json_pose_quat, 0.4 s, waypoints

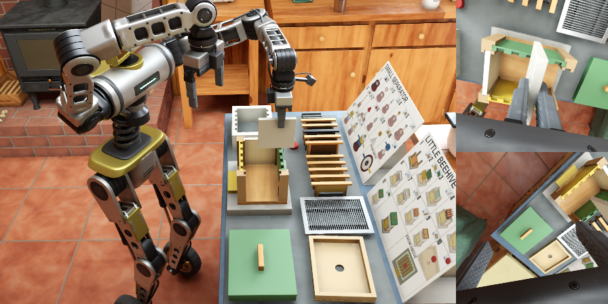R 393 -90 1307, 0 0 -100, 0 100 0, 110. L 496 145 1106, 0 0 -100, 50 -86 0, 11. Base. Camera 963 -895 1877, -42 67 -61, 86 51 -4
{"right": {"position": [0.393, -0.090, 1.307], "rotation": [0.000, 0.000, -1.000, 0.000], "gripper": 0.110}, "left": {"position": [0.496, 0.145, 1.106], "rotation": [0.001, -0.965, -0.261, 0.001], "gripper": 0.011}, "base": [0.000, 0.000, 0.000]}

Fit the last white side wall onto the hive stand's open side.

{"left": {"position": [0.498, 0.059, 1.103], "rotation": [-0.001, -0.965, -0.261, 0.000], "gripper": 0.000}}
